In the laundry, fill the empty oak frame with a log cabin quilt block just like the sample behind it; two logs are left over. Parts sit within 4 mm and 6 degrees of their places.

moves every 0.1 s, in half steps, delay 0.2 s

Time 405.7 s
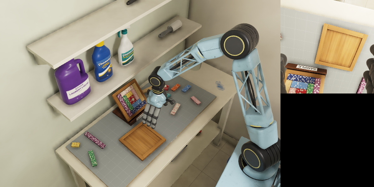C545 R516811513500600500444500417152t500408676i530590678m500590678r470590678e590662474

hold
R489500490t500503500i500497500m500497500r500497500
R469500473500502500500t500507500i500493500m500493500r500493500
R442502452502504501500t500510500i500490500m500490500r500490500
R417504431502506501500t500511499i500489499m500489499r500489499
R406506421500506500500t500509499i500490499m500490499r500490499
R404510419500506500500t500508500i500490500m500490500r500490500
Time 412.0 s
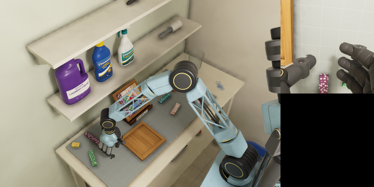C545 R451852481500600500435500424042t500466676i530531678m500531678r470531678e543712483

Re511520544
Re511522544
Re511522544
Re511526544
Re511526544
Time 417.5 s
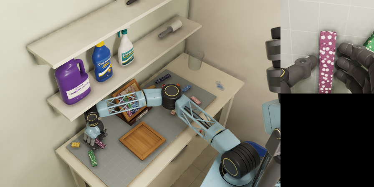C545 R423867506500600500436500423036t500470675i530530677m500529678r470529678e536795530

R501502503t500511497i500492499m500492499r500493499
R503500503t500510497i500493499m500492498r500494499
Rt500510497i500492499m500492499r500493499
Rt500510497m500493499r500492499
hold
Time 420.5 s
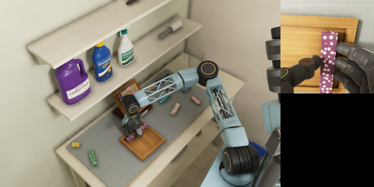C545 R481859513503600502430501572023t500477674i530524677m500524678r470524678e587768548

R504508493502498501500
R504518487
R503522490499498502500
R499518496
R498510499
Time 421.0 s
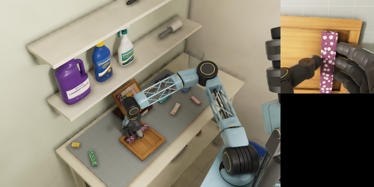C545 R481861512503600503430500571023t500477674i530524677m500524678r470524678e586768548

R497502497e497508501
R499502497497500503500e509514505
R500504500494500506500e520516509
R502506501
R502506501
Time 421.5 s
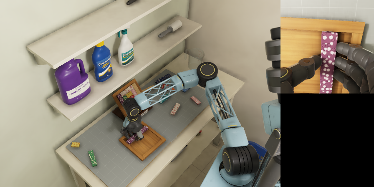C545 R481863511501600501429500571023t500477674i530524677m500524678r470524678e587771548

R500504500
hold
hold
Rt500506498i500496499m500497499r500496499
Rt500501500i500499500m500499500r500500501
Rt500499500i500501500m500501500r500501500
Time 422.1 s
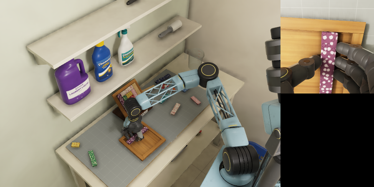C545 R481864511500600500429500571023t500477674i530524677m500524678r470524678e588772549

R500498500i500501500m500501500r500501500
Rt500499500i500501500m500501500r500501500
R503498503501500503500i500501500m500501500r500501500
R517494518510500509500t500499500i500502500m500502500r500502500e537488503
R529490534518502516500i500501500m500501500e558476502
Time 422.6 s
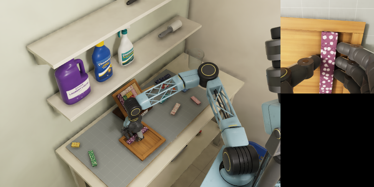C545 R481864512499600500429499571028t500475675i530526678m500526678r470526678e589772549

R514492536513502513500r500501500e539486502
R488498532i500499500e506502502
R472502527e487506500
R478500522e487506500
R486500510t500501499
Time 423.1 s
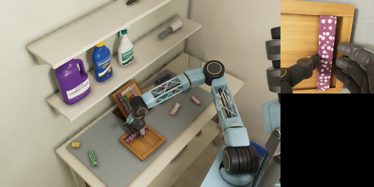C545 R482863519492599508431488571030t500474675i530527678m500527678r470527678e596769550

hold
Rt500503499
Rt500503499
hold
R503498499t500504499
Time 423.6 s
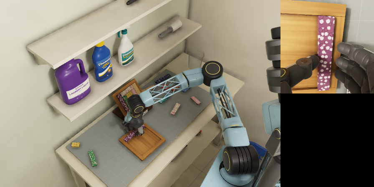C545 R480863522492599508431488571031t500473675i530526678m500527678r470527678e594770550

R506494496
R504480495
R504466495t500501500
R503474499t500497501i500501500
Rt500495502
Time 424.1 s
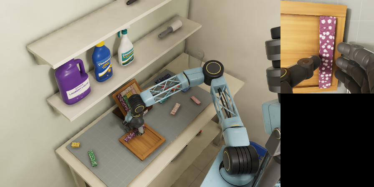C545 R481860521491599509431488571028t500476674i530526678m500527678r470527678e595768549

Rm500501500r500501500
Rt500496501
R501498498e501510503
Re504526508
R500500500e505542512
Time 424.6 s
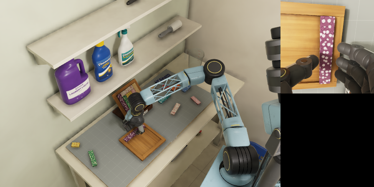C545 R481857521491599509431488571033t500471676i530527678m500528678r470528678e596766549

Re504550514
Re502554513
Re501552511
Re501548509
Re498536506
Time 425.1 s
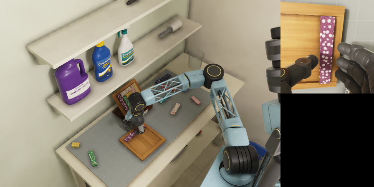C545 R481857521491599508431488571034t500470676i530527678m500528678r470528678e597780552

hold
hold
hold
R510488522t500497500i500503500m500502500r500503500
R523478547501502503500t500496500i500504500m500504500r500504500e539490502
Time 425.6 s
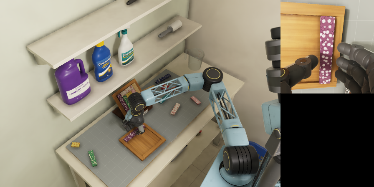C545 R481857521491599509431488571034t500470676i530527678m500528678r470528678e596784553

R541476574503502505500e566496504
R558482594504502506500m500502500e589500503
R570490602508504509500e605504500
R577496600509504511500e617508496
R583500596511504512500e619510490
